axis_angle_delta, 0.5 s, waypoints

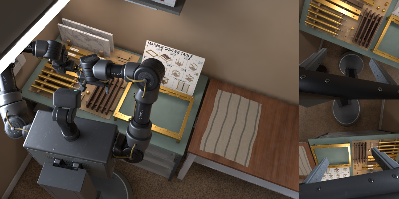R 305 -23 622, 1 0 -100, 0 100 0, 110. L 475 198 452, 18 0 -98, 0 -100 0, 110. Base. Camera -385 -349 1849, 49 4 -87, 18 -98 5

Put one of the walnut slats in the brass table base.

right position: 1.6 0.3 -0.2; rotation: -0.20 0.98 -0.06 0.6
left position: 1.4 0.3 -0.5; rotation: -0.33 0.94 0.02 0.9
base: 6.7 0.1 1.7
